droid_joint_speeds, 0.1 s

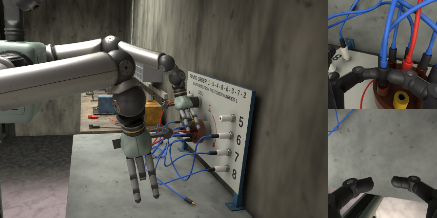R joints 98 91 -86 112 -81 18 -154, 440 -430 257, 21 34 -92, 1 -94 -35, 24, tips 0 -21 129, 23 103 129, 0 20 131, -23 103 129. L joints 107 1 -125 53 -46 34 66, 727 -27 240, 18 -31 -93, 5 95 -31, 8, tips 0 15 127, 23 -77 145, 0 -11 131, -23 -77 145. Torso joints 821. Base. Camera 297 -1124 602, 27 93 -23, 96 -26 6

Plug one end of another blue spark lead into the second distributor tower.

[0.00, 0.00, 0.00, 0.00, 0.00, 0.00, 0.00, 0.81, 0.000, 0.000, 0.000, 0.000, 0.000, 0.000, 0.000, 0.000, 0.000, 0.000, 0.000, 0.000, 0.00, 0.00, 0.00, 0.00, 0.00, 0.00, 0.00, 1.00, 0.000, -0.020, -0.010, 0.000, 0.000, 0.000, 0.000, 0.031, -0.022, 0.000, 0.000, 0.000, 0.000, 0.000, 0.000, 0.00]
